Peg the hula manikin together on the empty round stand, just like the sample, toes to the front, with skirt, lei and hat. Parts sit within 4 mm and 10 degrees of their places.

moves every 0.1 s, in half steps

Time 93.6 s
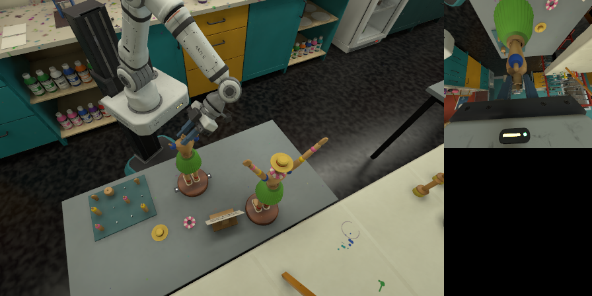C555 R466652366432563463547500412030e443562430

hold
hold
hold
hold
hold
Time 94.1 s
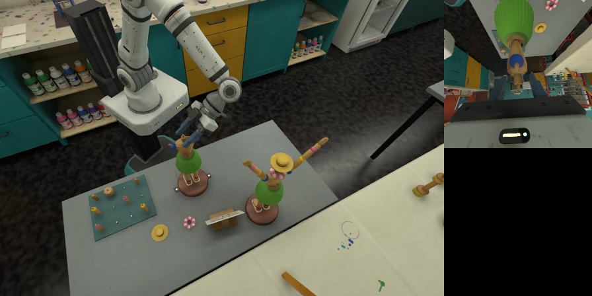C555 R466652366432563463547500412049e443562430

R520480510500500500526
R542462518
R557454514504500492500
R559458497509500483500
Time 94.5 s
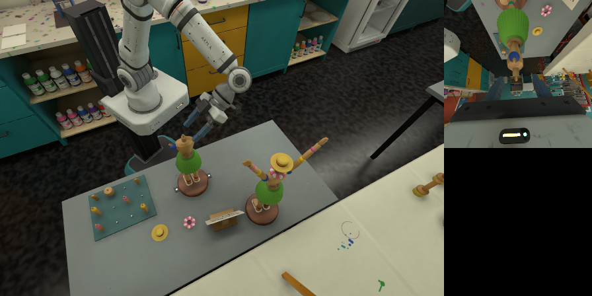C555 R474646369433565464547500412061e444562432

R549478459516500472500
R537504428519500465500
R520536408520498464500
R504560408519498465500
